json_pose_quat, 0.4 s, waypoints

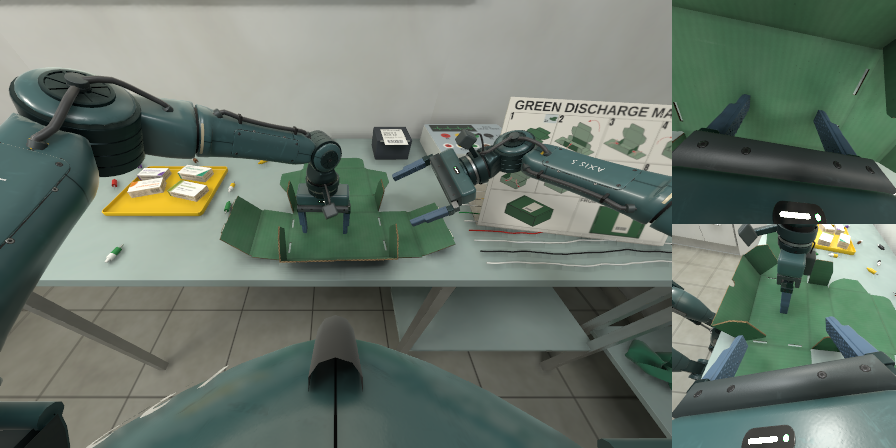R 509 -157 112, -2 86 -51, 93 21 31, 110. L 509 27 15, 1 0 -100, 3 100 0, 90. Base. Head 0 46. Camera 108 0 441, 70 0 -72, 0 -100 0
{"right": {"position": [0.509, -0.157, 0.112], "rotation": [0.285, -0.485, -0.722, -0.402], "gripper": 0.110}, "left": {"position": [0.509, 0.027, 0.015], "rotation": [0.003, 0.015, 1.000, 0.000], "gripper": 0.090}, "base": [0.000, 0.000, 0.000], "head": [-0.001, 0.801]}

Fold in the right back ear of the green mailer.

{"right": {"position": [0.565, -0.145, 0.095], "rotation": [0.385, -0.624, -0.531, -0.425]}, "left": {"position": [0.509, 0.028, 0.004], "rotation": [0.001, 0.019, 1.000, -0.004]}}
